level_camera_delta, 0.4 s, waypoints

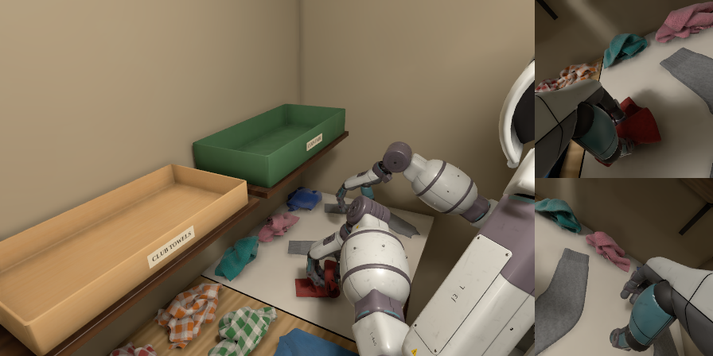R 284 632 1082, -3 100 1, -84 -3 54, 60, tips 21 18 153, 30 98 155, 5 98 154. L 146 691 797, 9 100 -2, 98 -10 -20, 12, tips 22 -40 153, 30 -72 154, 6 -73 154. Base. Camera 1518, -2 41 91, 100 5 0

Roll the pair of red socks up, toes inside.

R500499500500500500499t500500500i500500500m500500500 L503495499495497472488t500492498i500504499m500503499
